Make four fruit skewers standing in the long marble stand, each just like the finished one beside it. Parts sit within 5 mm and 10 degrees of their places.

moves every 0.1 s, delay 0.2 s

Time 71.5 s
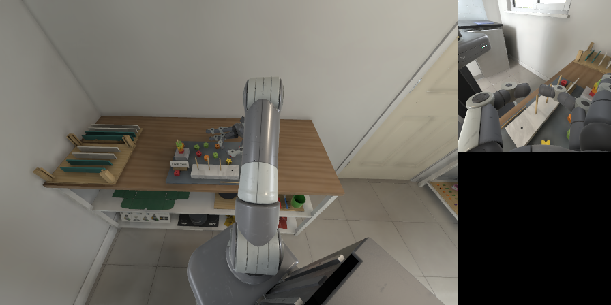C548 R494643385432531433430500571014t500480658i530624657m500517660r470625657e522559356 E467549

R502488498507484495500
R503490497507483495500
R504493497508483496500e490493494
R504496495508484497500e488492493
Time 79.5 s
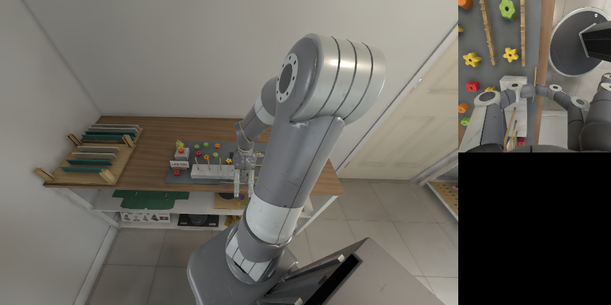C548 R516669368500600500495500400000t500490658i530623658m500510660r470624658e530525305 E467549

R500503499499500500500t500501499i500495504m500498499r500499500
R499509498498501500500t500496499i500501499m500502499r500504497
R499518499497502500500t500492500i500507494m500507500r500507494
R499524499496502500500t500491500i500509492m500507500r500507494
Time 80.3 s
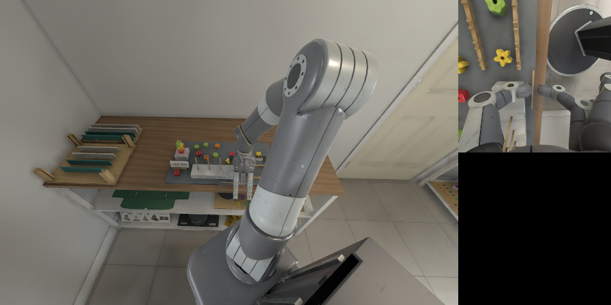C548 R516678367500600494493494400011t500482658i530623658m500516660r470621660e536530316 E467549

Rr500501499
hold
Rr500499501
R500505500r500501499
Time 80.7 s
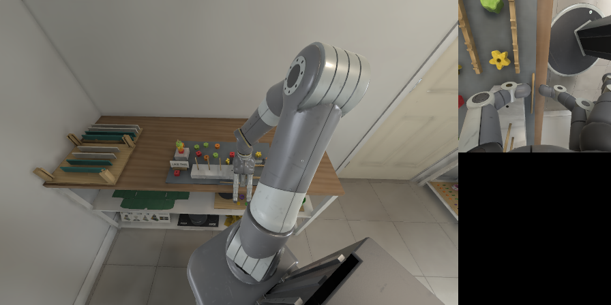C548 R516681368500600493492493401014t500481658i530624657m500517660r470626656e537532320 E467549

R500513500
R499518500r500501499
R500518500
R500514499r500502498
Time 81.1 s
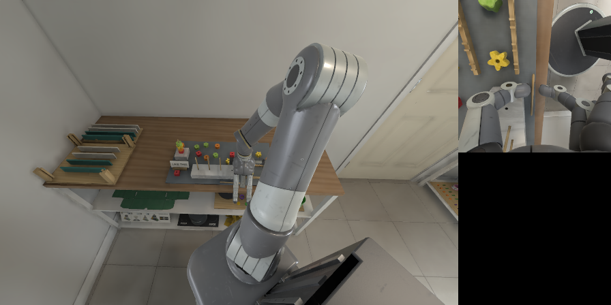C548 R516685368500600493492493401014t500480658i530624657m500518660r470624658e538534324 E467549

R500511499r500502498
R500507500
hold
hold
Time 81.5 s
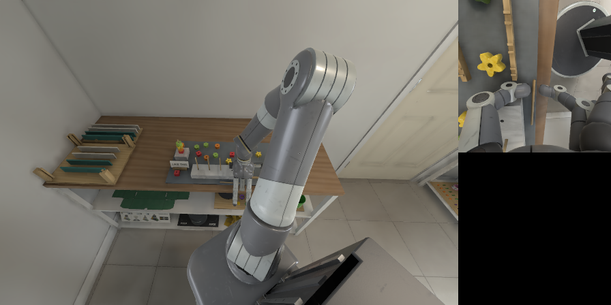C548 R516691368500600493492493401013t500481657i530624657m500518660r470623659e538536328 E467549

R500501499498500500500
R500500499496500501500t500498502
hold
Rt500498502
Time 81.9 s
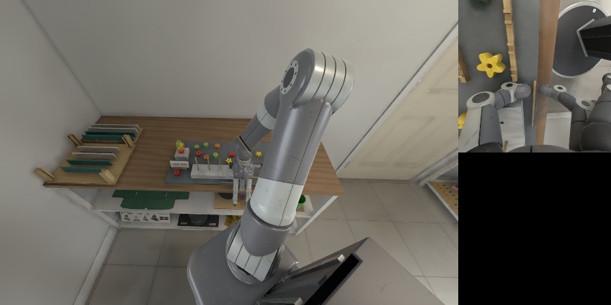C548 R516691368500600492492492401013t500481657i530624657m500518660r470623659e538537328 E467549

hold
Rt500498502
Rt500502502m500496500r500502498
Rt500504501m500495500
hold
Rt500504500m500495500
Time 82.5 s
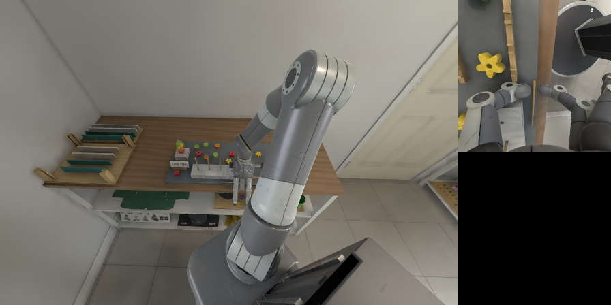C548 R516690368499600490492490401013t500481657i530624657m500517660r470623659e539537329 E467549

Rm500495500
Rt500503501m500495500
Rt500503501m500496500
Rt500503501m500497500
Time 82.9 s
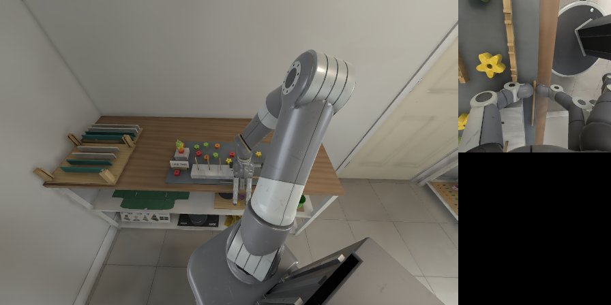C548 R516691368499600490492490401002t500486657i530624657m500511660r470622660e539537329 E467549

Rt500499500i500499501m500498499
Rt500501499i500496503m500495497r500499501
R500501499t500501498i500493506r500495504
R500496499t500502499i500492506r500493506
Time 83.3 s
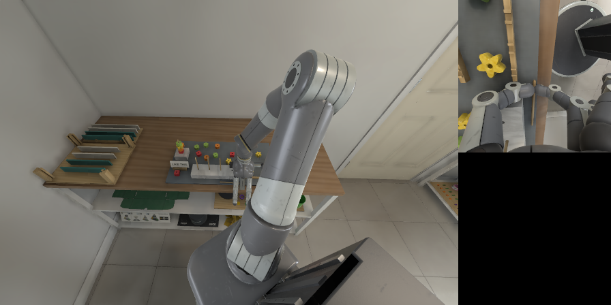C548 R516690368499600490492490401000t500487658i530624657m500509660r470622660e539537329 E467549

R500490499i500492506m500495498r500493506
R500480500t500503499i500492506r500493505
R500471500i500493505r500496503
R500458500i500493505r500498501
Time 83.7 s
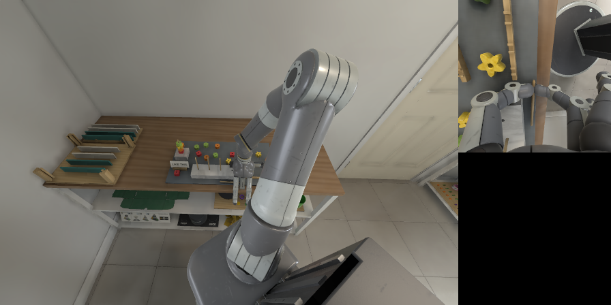C548 R515687367499599490492490401000t500486658i530615664m500508660r470615665e539535324 E467549

R500450500t500503498i500493505
R500457500i500493504e494486466
R500468500499501500500i500492504e508494477
R501473501e515498482
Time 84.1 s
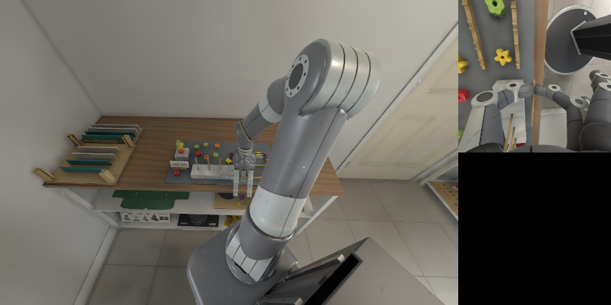C548 R516671367499600490492490401000t500487658i530608669m500508660r470607671e534528312 E467549

R500474500e515499483
R499470501499504498500e500496482
R498464503499509495500e479491481
R496472503499513493500e478493490
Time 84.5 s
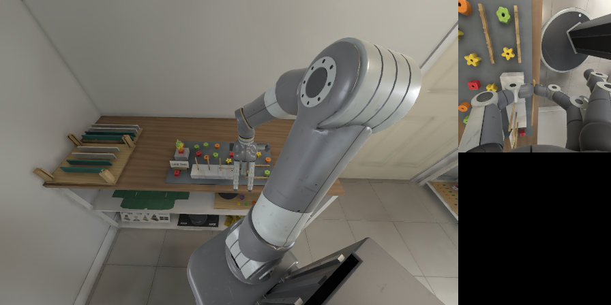C548 R515657367500599490491490401000t500487658i530601673m500508660r470606672e537525300 E467549

R496487503499516491500
R497497504498517491500
R497499505497517492500
R496499504496517492500
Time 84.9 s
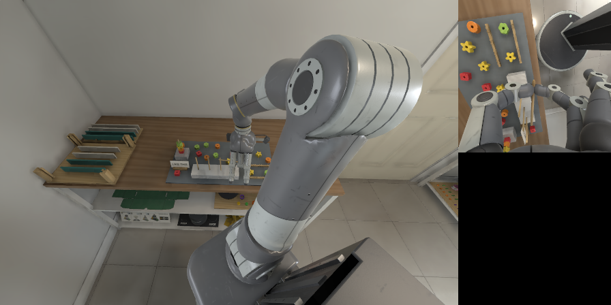C548 R514647369509599488469491405000t500487658i530600673m500508660r470606672e531523300 E467549

R497499504496517491500
R497500504496517491500
R496499504495517492500
R497499504494517493500
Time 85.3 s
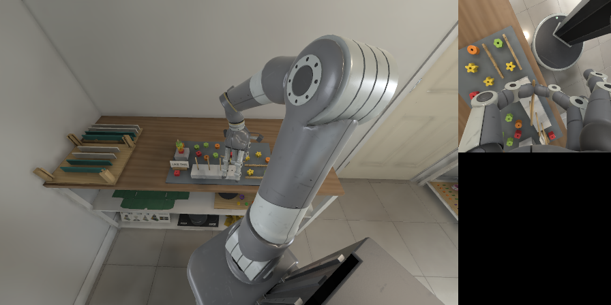C548 R513647370516597480447491416000t500487658i530600673m500508660r470606672e533526307 E467549

R498499505494516493500
R497499504494516493500
R497499504494517494500
R498500504493517495500
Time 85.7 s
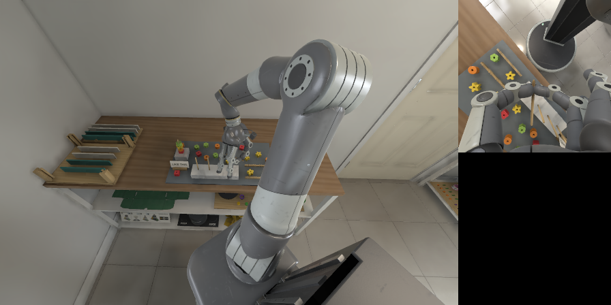C548 R512646372519592467426492433000t500487658i530600673m500508660r470606672e535531318 E467549

R498500504492517495500
R498500505492517495500
R498500505492517496500
R498499504492517497500e507516520
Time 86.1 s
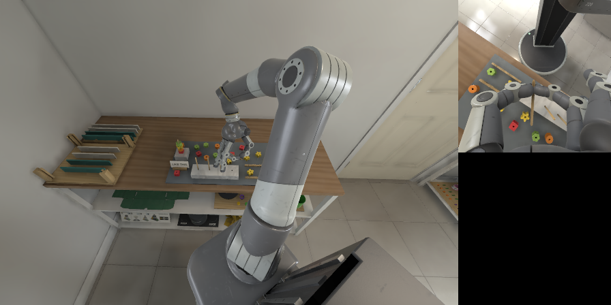C548 R511646373516587453411493455000t500487658i530600673m500508660r470606672e537536329 E467549

R498499504491517497500
R499500504491517497500
R498500504491517498500
R498500503491517499500
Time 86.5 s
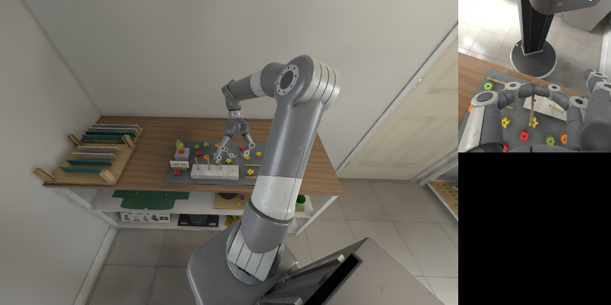C548 R510645375507579439402494481000t500487658i530600673m500508660r470606672e539543337 E467549

R499500503491517500500
R500499504491517501500
R500499504491517501500
R499500503491518501500
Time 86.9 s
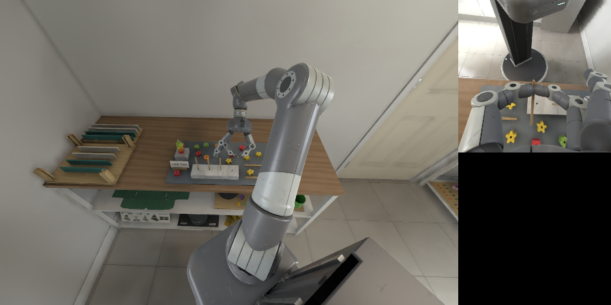C548 R509645376488569428401495511000t500487658i530600673m500508660r470606672e543551344 E467549

R498500503491518502500
R499500503491517503500
R500500503492517504500
R499499502492518504500
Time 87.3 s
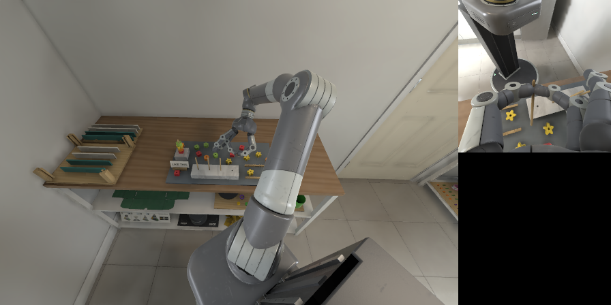C548 R508645378467558425407496538000t500487658i530600673m500508660r470606672e549555346 E467549

R499499502492518504500
R499500502492517505500
R500500502493517505500
R500500502493518506500
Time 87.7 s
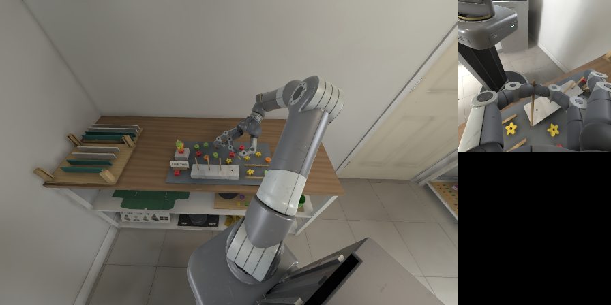C548 R507644379447548430419497558000t500487658i530600673m500508660r470606672e553557345 E467549

R499500502494518507500
R499500502494518507500
R499499501495518507500
R499500501495518507500
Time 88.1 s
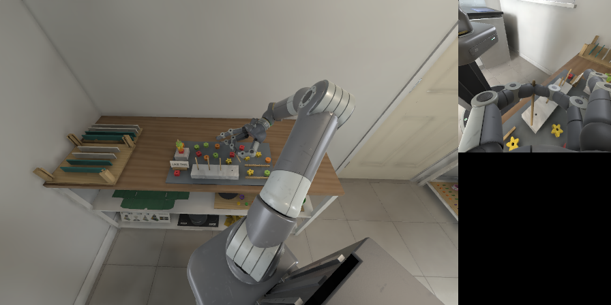C548 R506644380426535442437497578000t500487658i530600673m500508660r470606672e559559343 E467549

R498500501495518508500
R498500501496518508500
R499499501497518508500
R499500501497518508500
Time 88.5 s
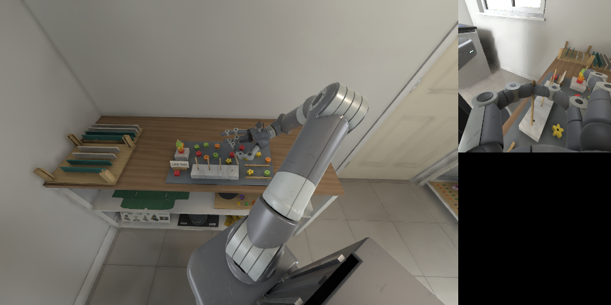C548 R505643382410522462461499592000t500487658i530600673m500508660r470606672e564558338 E467549

R498500501498518509500
R498505501498517508500
R498512500499515507500
R498517500500511505500
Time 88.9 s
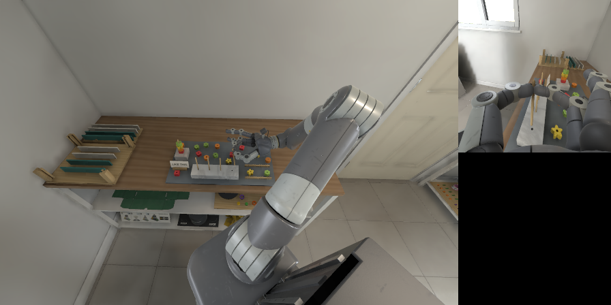C548 R504643383401508487487499599000t500487658i530600673m500508660r470606672e569557333 E467549

R499520500500506503500
R500514500
R500506500
hold
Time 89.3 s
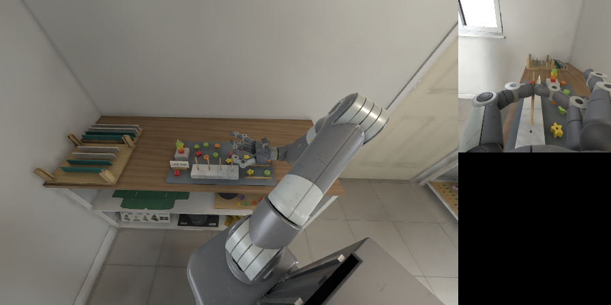C548 R503650383400500504504500600000t500487658i530600673m500508660r470606672e574563334 E467549

R500500499500500500500
R500500500
R500504500
R501508500
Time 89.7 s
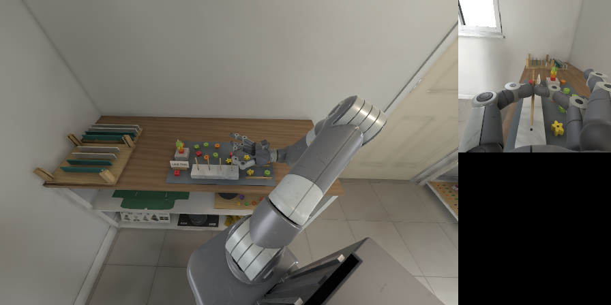C548 R503651383400500504504500600000t500487658i530600673m500508660r470606672e575564334 E467549

R502510500
R501508500
R500507500
R500507500
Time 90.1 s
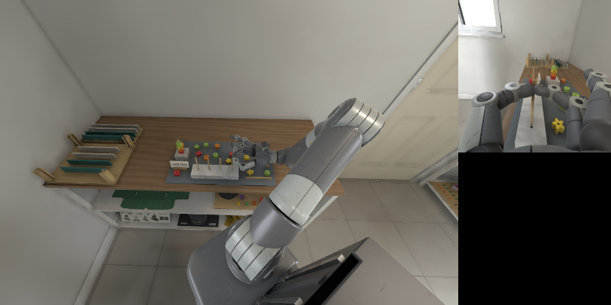C548 R504655383400500504504500600000t500487658i530600673m500508660r470606672e576567336 E467549

R500505500
hold
hold
R500506500
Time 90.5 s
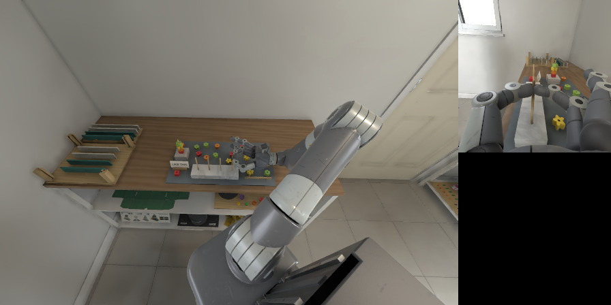C548 R504657383400500504504500600000t500487658i530600673m500508660r470606672e576569336 E467549

R500513500
R500513500
R500509500
R500505499
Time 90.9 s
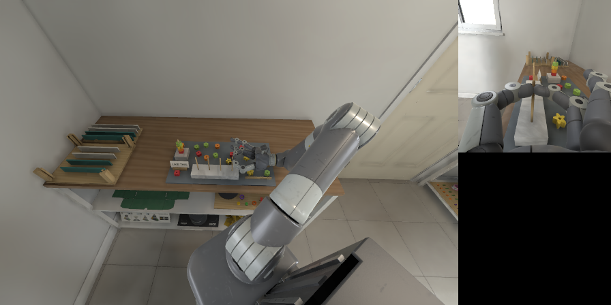C548 R504660383400500504504500600000t500487658i530600673m500508660r470606672e577571338 E467549

R500502500
hold
hold
Ri500500501m500497499
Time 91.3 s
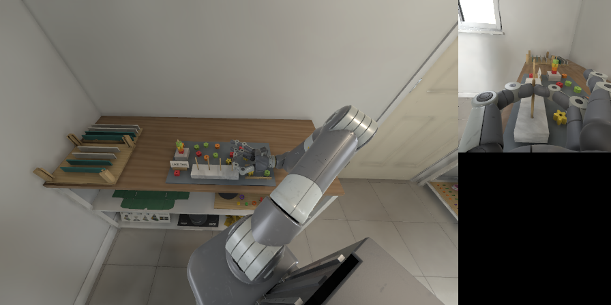C548 R504662383400500504504500600000t500487658i530600673m500508660r470606672e578573338 E467549

Rt500497504i500503499m500504504r500509493
Rt500471520i500510494m500532520r500508494
Rt500440522i500518488m500557522r500516488
Rt500431514i500519487m500573512r500514490
Rt500446502i500516489m500552500
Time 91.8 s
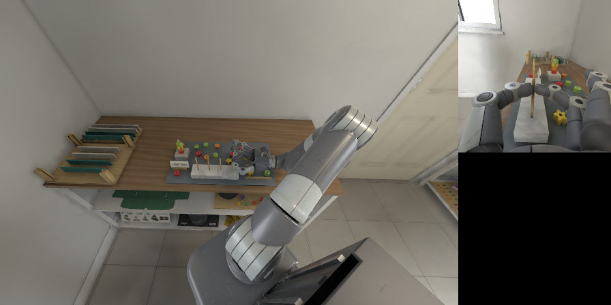C548 R504662383400500504504500600025t500475669i530606670m500523673r470608670e578573338 E467549

Rt500468496
Rm500513496r500506495
Rt500493497m500507498
R501499500t500501498m500498499
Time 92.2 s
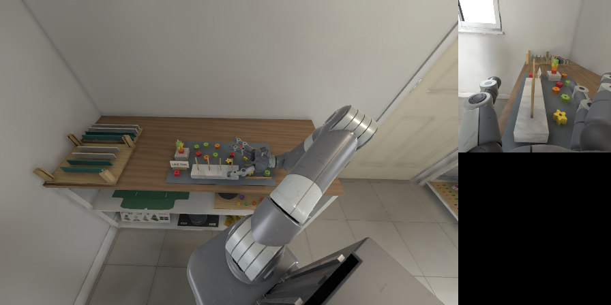C548 R504662383400500504504500600146t500415678i530624657m500584680r470620661e578573338 E467549

R508495499t500510499m500488500
R515488499500500498500t500510499
R513476499500501493500t500511499m500489499
R507465500499503489500t500508499m500489499e477450476
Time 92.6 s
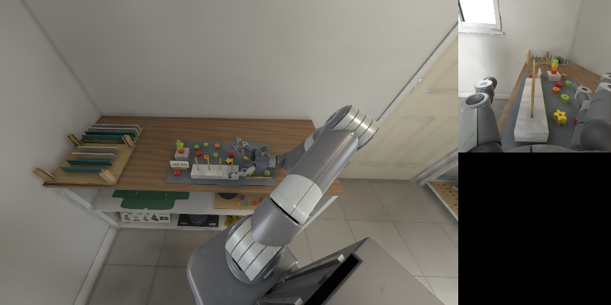C548 R505662383400500504504500600148t500413676i530624658m500584679r470624657e578573337 E467549

R502460500499503485500t500507500m500489500e472443466
R501460501499503483500t500506500m500488500e469445461
R502465507499503483500t500507500m500487500e464453467
R502472513498503483500t500507500m500488500
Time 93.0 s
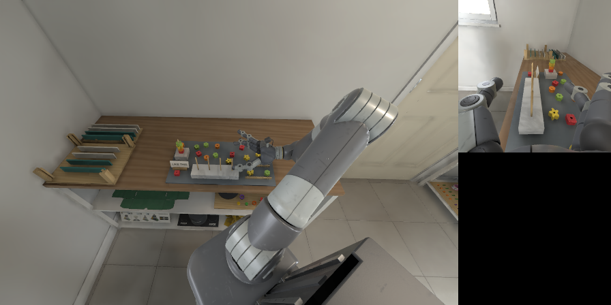C548 R509646383402519508508500600119t500425676i530624658m500568678r470625657e566547323 E467549

R503482519498503483500t500508500m500488500
R504488525498504482500t500509500m500488500
R506494530498504482500t500509500m500488500
R506499533498503482500t500510500m500488500
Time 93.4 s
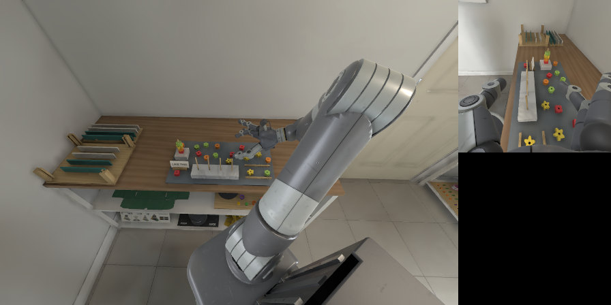C548 R511637388410542512513500599100t500432676i530624658m500555678r470625657e553536316 E467549

R507503535497503482500t500510500m500488500
R507506537497504482500t500510500m500488500
R506508538497504482500t500509500m500489500
R507509537497504482500t500511500m500495500
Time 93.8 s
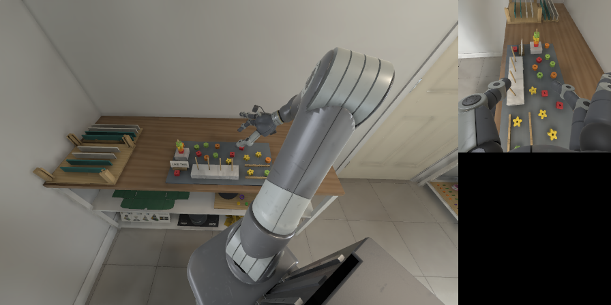C548 R514636405427567513519501598073t500443676i530624658m500539678r470625657e542533319 E467549

R506511534497504482500t500511500m500495500
R505514530497504482500t500512500
R504519526497504482500t500512500m500498500
R503524522496504481500t500512499
